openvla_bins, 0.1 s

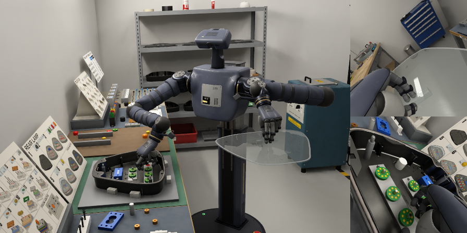R -127 245 1630, 4 96 29, -82 20 -54, 28, tips 16 17 107, 16 76 108, 6 44 73, -10 40 63, -22 40 57. L 362 90 1379, 7 99 11, -14 -10 98, 7, tips 15 -35 124, 23 -57 125, 7 -57 125, -10 -43 56, -22 -42 51. Base. Camera 734, -4 -96 -29

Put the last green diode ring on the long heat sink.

125 115 131 128 128 128 74 128 128 128 128 128 128 128 128 128 128 128 129 128 128 128 128 128 128 128 128 128 0 128 128 128 128 128 128 128 128 128 128 128 128 128 128 128 128 128 128
